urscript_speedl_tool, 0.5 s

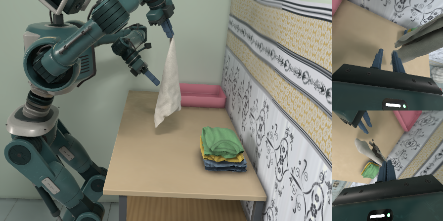R 28 219 1351, 41 86 32, 47 -49 73, 2. L -13 436 1427, 75 65 -13, 1 -20 -98, 26. Base. Camera 646, 2 37 93, 100 -6 0

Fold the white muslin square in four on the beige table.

speedl(in_tool([0.000, 0.000, 0.000, 0.00, 0.00, 0.00]), a=5) # right
rq_move(255) # right
speedl(in_tool([0.001, 0.000, 0.002, -0.02, 0.00, 0.04]), a=5) # left
rq_move(195) # left
set_base([0.000, 0.000, 0.000])
